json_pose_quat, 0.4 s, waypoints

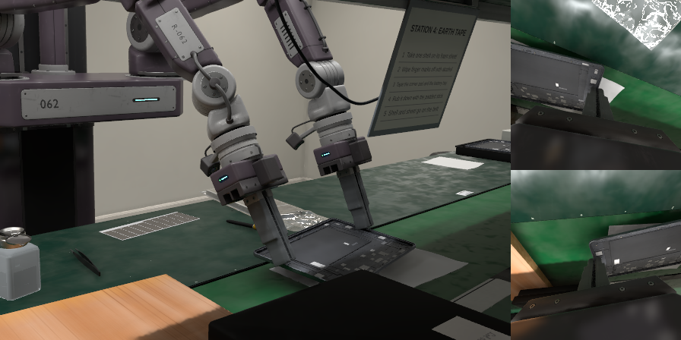R 626 3 43, 51 8 -86, -17 99 0, 3. L 595 244 42, 39 7 -92, -16 99 0, 3. Camera 1165 -596 332, -69 69 -20, 70 71 3
{"right": {"position": [0.626, 0.003, 0.043], "rotation": [0.267, -0.081, 0.960, 0.020], "gripper": 0.003}, "left": {"position": [0.595, 0.244, 0.042], "rotation": [0.199, -0.080, 0.977, 0.018], "gripper": 0.003}}

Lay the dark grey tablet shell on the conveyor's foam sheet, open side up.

{"right": {"position": [0.625, 0.028, 0.030], "rotation": [0.294, -0.039, 0.955, 0.013], "gripper": 0.000}, "left": {"position": [0.614, 0.271, 0.030], "rotation": [0.231, -0.044, 0.972, 0.012], "gripper": 0.000}}
